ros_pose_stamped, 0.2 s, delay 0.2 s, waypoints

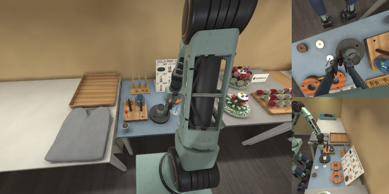R 408 -69 147, 0 0 -100, 5 100 0, 19. Base. Camera -3 129 762, 64 -5 -76, -8 -100 0
pose: {position: {x: 0.4084, y: -0.0691, z: 0.1473}, orientation: {x: -0.023, y: -1.000, z: -0.002, w: 0.000}}
gripper: {position: 0.0187}
base: {forward: 0.0000, left: 0.0000, turn_left: 0.000}

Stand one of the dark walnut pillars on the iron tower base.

pose: {position: {x: 0.4084, y: -0.0692, z: 0.1463}, orientation: {x: -0.018, y: -1.000, z: 0.001, w: 0.000}}
gripper: {position: 0.0419}
base: {forward: 0.0001, left: 0.0005, turn_left: 0.000}
